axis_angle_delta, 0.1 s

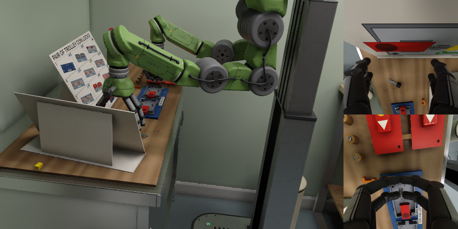R 462 -238 57, 0 -1 -100, -100 10 0, 0, tips 18 -8 130, 18 5 130, -18 10 131, -18 -10 131. L 493 348 115, 0 0 -100, 98 -17 0, 126, tips 18 74 147, 18 -74 147, -18 -74 147, -18 74 147. Base. Camera 236 1383 621, 8 -91 -41, -99 -11 6

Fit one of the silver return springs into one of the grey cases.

right position: -0.1 4.2 -0.4; rotation: 0.12 0.00 0.99 4.2; thumb: 0.0 0.0 0.0; index: 0.0 -0.2 -0.1; middle: 0.0 -0.3 -0.1; ring: 0.0 0.3 -0.1
left rotation: -0.89 -0.45 0.07 0.1
base: 0.0 0.0 0.0
